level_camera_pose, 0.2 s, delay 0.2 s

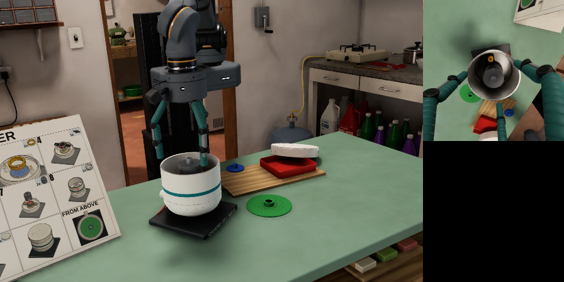R -71 337 860, 0 100 0, -100 0 -1, 120. Camera 499, -2 33 94, 100 6 0
R482584465500600500400500499120

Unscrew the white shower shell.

R482590465500600500403500523120
